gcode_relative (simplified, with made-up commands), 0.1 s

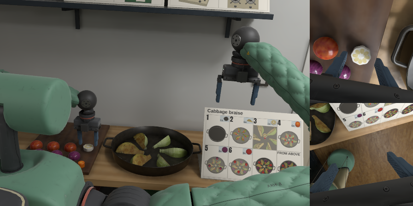R 529 -547 379, 0 0 -100, 0 -100 0, 110. L 688 44 61, 0 0 -100, -1 -100 0, 62. Camera -409 -329 705, 93 6 -36, 9 -99 5

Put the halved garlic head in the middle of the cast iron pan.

T1 G91 G1 X-0.5 Y0.3 Z0.4
T2 G91 G1 X-0.2 Y1.2 Z-7.5 A0.0 B0.0 C0.0 S56.8
